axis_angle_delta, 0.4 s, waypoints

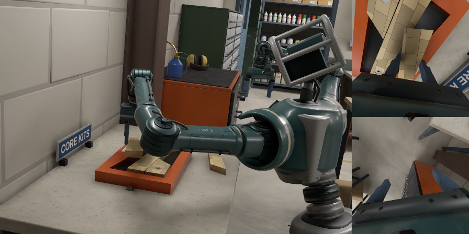R 416 -376 183, 0 0 -100, 47 88 0, 110. L 420 357 86, 1 0 -100, 72 69 1, 49. Base. Camera -512 1267 509, 63 -74 -24, -74 -66 10

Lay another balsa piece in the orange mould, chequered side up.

left position: -2.8 5.0 -0.6; rotation: 0.02 0.02 -1.00 22.5; gripper: 4.4
base: 0.0 0.0 0.0
